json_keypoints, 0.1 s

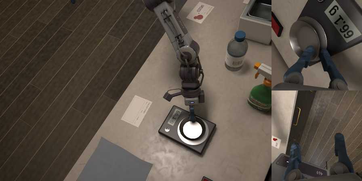R 308 12 330, 2 12 -99, 61 -79 -8, 72. L 460 540 54, 49 28 -82, -71 -41 -57, 11. Base. Camera 793 718 926, -32 -42 -85, -53 82 -21
{"right": {"points": [305.8, -1.4, 448.8, 279.8, 48.8, 333.4, 335.8, -23.8, 325.8]}, "left": {"points": [400.7, 506.1, 153.2, 448.7, 533.9, 45.7, 470.8, 546.7, 63.3]}, "base": [0.0, 0.0, 0.000]}

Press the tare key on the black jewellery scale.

{"right": {"points": [305.9, -1.4, 448.9, 279.9, 48.8, 333.5, 335.8, -23.8, 325.9]}, "left": {"points": [408.5, 491.8, 176.0, 460.0, 520.7, 71.0, 474.1, 529.3, 82.3]}}
